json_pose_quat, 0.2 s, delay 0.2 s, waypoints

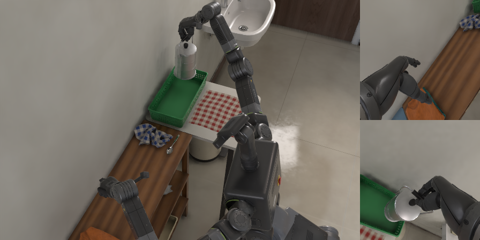R 530 -613 348, 9 -1 -100, 99 -8 9, 0, tips 15 39 124, 19 55 126, 4 52 124, -13 53 122, -28 52 109. L 553 246 222, 8 -4 -100, -86 50 -9, 96, tips 15 12 123, 23 -106 124, 7 -106 125, -10 -40 66, -22 -39 60. Base. Camera 34 998 1656, 21 -63 -75, -95 -31 -1
{"right": {"position": [0.530, -0.613, 0.348], "rotation": [0.032, 0.735, 0.677, 0.029], "gripper": 0.000, "thumb": [0.015, 0.039, 0.124], "index": [0.019, 0.055, 0.126], "middle": [0.004, 0.052, 0.124], "ring": [-0.013, 0.053, 0.122], "little": [-0.028, 0.052, 0.109]}, "left": {"position": [0.553, 0.246, 0.222], "rotation": [0.023, -0.501, 0.864, -0.037], "gripper": 0.096, "thumb": [0.015, 0.012, 0.123], "index": [0.023, -0.106, 0.124], "middle": [0.007, -0.106, 0.125], "ring": [-0.010, -0.040, 0.066], "little": [-0.022, -0.039, 0.060]}, "base": [0.000, 0.000, 0.000]}

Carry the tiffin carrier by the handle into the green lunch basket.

{"right": {"position": [0.530, -0.613, 0.308], "rotation": [0.031, 0.735, 0.677, 0.026], "thumb": [0.017, 0.063, 0.114], "index": [0.019, 0.038, 0.118], "middle": [0.005, 0.045, 0.120], "ring": [-0.012, 0.052, 0.121], "little": [-0.028, 0.050, 0.108]}, "left": {"position": [0.553, 0.248, 0.222], "rotation": [0.022, -0.501, 0.864, -0.038], "index": [0.023, -0.106, 0.125], "middle": [0.006, -0.106, 0.125], "little": [-0.021, -0.039, 0.060]}}
